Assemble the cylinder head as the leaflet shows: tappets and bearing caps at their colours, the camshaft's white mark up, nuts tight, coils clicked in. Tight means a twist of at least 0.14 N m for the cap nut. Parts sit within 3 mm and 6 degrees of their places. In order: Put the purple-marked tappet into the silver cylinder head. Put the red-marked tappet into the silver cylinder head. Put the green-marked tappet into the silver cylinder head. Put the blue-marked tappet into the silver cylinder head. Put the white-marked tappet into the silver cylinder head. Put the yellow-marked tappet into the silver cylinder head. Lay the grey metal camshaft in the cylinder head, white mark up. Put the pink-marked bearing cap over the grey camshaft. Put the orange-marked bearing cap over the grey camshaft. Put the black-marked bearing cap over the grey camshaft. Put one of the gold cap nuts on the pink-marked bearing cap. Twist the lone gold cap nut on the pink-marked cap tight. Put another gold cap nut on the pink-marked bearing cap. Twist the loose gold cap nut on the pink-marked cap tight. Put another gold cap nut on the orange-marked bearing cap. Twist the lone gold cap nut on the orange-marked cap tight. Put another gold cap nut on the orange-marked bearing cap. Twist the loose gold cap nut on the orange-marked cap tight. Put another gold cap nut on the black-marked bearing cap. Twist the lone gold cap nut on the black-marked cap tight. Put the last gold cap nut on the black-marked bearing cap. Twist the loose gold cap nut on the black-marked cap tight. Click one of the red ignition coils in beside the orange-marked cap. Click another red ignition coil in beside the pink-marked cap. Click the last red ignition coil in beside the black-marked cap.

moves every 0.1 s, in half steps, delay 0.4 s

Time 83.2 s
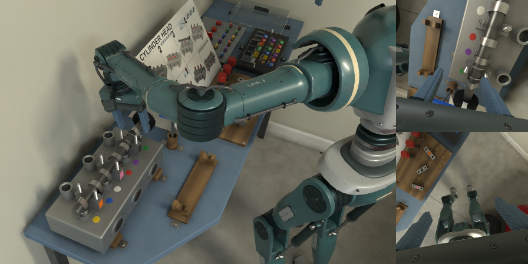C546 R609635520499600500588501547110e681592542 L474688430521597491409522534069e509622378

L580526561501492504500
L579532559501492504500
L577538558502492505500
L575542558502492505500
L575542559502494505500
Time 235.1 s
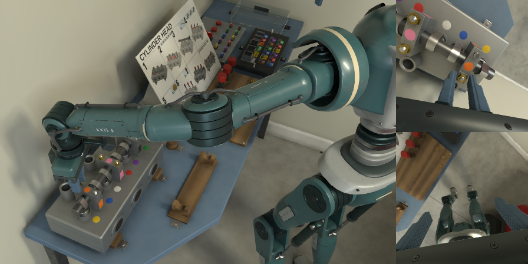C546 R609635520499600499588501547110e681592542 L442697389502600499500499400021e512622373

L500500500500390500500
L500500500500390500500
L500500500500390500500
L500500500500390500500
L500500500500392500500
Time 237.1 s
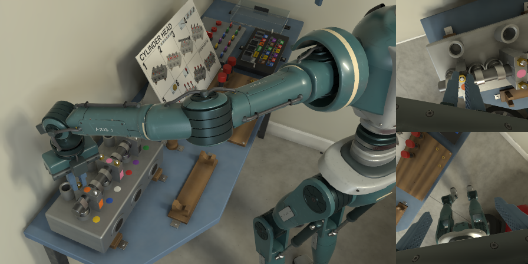C546 R609635520499600500588501547110e681592542 L442697389502600499583499556012e512621374

L500500500500610500500
L502500501500610500500
L502500501500608500500
L502500501500610500500
L502500501501610498500
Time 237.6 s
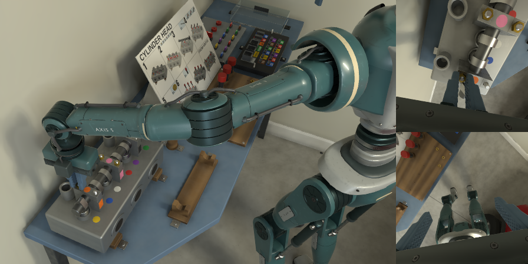C546 R609635520499600500588501547110e681592542 L442697389502600499593498462012e512621374

L502500501501610498500e501508498
L502500501500610500500
L502500501500610500500
L502500501500610500500
L503500499500610500500
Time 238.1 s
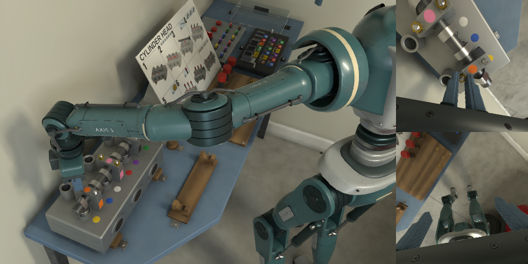C546 R609635520499600500588501547110e681592542 L442697389501600499517499402012e512621373

L503498499500610500500
L503498499500610500500
L501498498500608500500
L501498498500608500500
L501498498500610500500e499510497
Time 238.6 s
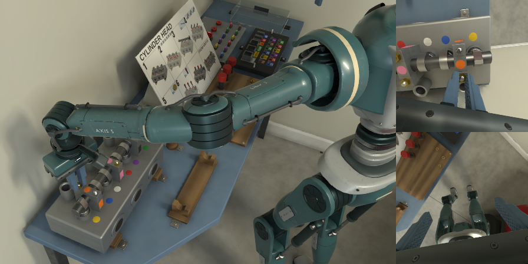C546 R609635520500600499588501547110e681592543 L442697389501600499426501433012e512622373

L501498498500610500500
L501498498500610500500
L501498498500608500500
L500498500500610500500
L500498500500610500500
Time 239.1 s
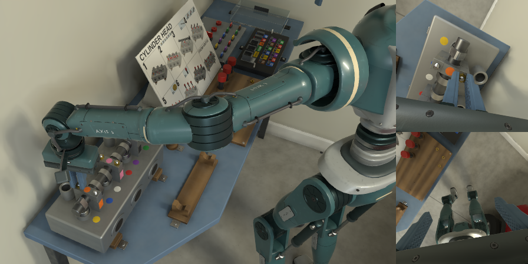C546 R609635520499600499588501547110e681592542 L442697389502600500404502526012e512623373

L500498500500586500500
L500498500500544500500
hold
hold
L500498500500500500510
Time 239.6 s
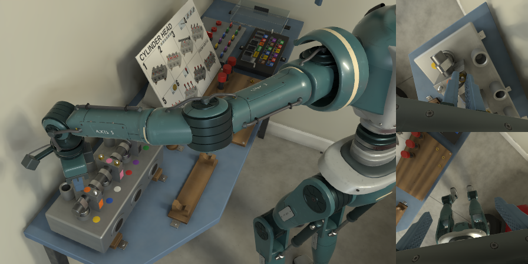C546 R609635520499600500588501547110e681592542 L442697389502600499469501595012e512624373

L500498500500500500509
hold
hold
L500500500500492500500
L500500500500454500500
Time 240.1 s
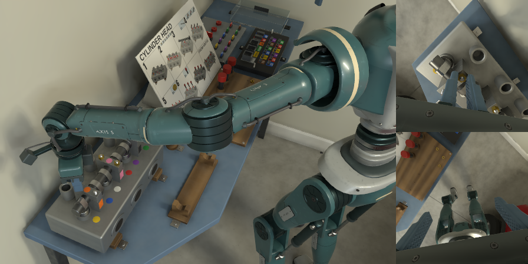C546 R609635520499600500588501547110e681592542 L442697389502600499480501598020e512624373

L500500500500414500500
L500500500500394500500
L500500500500390500500
L500500500498390499500
L500500500498390499500e503502499
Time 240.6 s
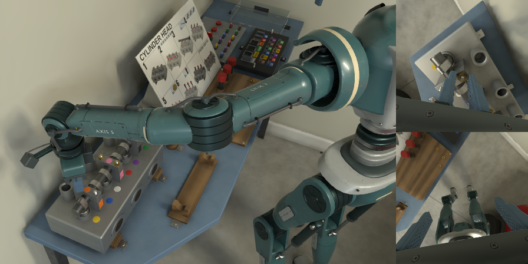C546 R609635520499600500588501547110e681592542 L442697389502600499458501591021e512623373

L500500500500390500500
L500500500500390500500
L501500498500392500500
L500500500500392500500
L500500500500390500500
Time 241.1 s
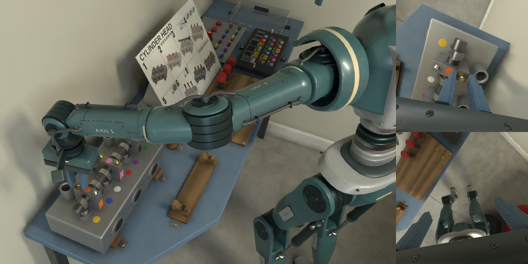C546 R609635520499600500588501547110e681592542 L442697389502600499401502514021e512623373

L499500502500390500500
L500500500500390500500
L500500500500390500500e501504498
L500500500500390500500
L500500500500390500500
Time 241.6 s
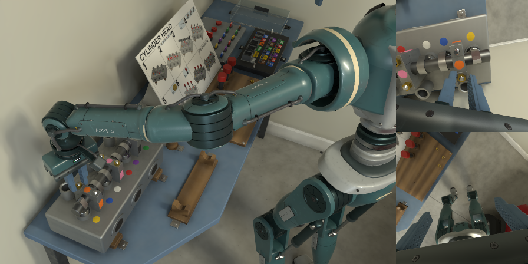C546 R609635520499600500588501547110e681592542 L442697388502600499435500424021e512622373

L500500500500390500500
L500500500500392500500
L500500500500390500500
L500500500500390500500
L500500500500392500500
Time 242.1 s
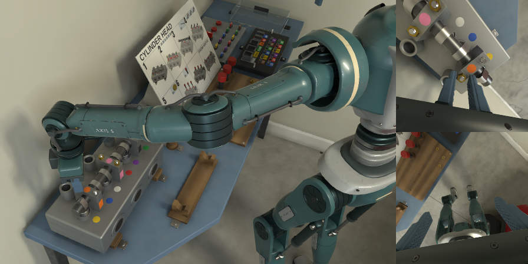C546 R609635520499600499588501547110e681592542 L442697388502600499530499405021e512622373

L500500500500390500500
L500500500500390500500
L500500500500390500500e501504498
L500500500500392500500
L500500500500398500500
